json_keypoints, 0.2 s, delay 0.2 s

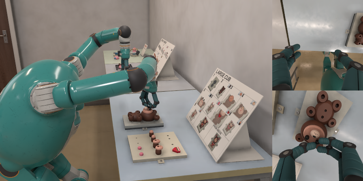R 498 59 75, 0 1 -100, -55 83 1, 3, tips 0 -12 130, 12 10 131, -12 5 129. L 386 293 194, 0 0 -100, 9 -100 0, 94, tips 0 56 146, 12 -55 147, -12 -55 147. Base. Camera 371 -1196 596, 4 95 -32, 100 -5 -2
{"right": {"points": [498.0, 57.2, 194.8, 504.7, 49.1, 74.7, 492.2, 67.9, 74.9], "thumb": [0.0, -11.7, 130.1], "index": [11.5, 10.4, 131.4], "middle": [-11.5, 5.3, 129.4]}, "left": {"points": [384.9, 292.8, 314.2, 390.8, 236.0, 194.3, 380.3, 349.5, 194.2], "thumb": [0.0, 56.0, 145.5], "index": [11.5, -55.1, 147.0], "middle": [-11.5, -55.1, 147.1]}, "base": [0.0, 0.0, 0.000]}

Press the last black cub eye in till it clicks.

{"right": {"points": [488.1, 64.0, 205.7, 499.0, 49.6, 85.6, 478.1, 81.1, 85.9], "thumb": [0.0, -18.9, 130.0], "index": [11.5, 17.4, 131.3], "middle": [-11.5, 15.4, 130.4]}, "left": {"points": [385.0, 292.7, 314.2, 390.8, 235.6, 194.3, 380.3, 349.6, 194.2], "thumb": [0.0, 56.8, 145.5], "index": [11.5, -55.5, 146.9], "middle": [-11.5, -55.0, 146.8]}, "base": [0.2, 0.2, 0.000]}
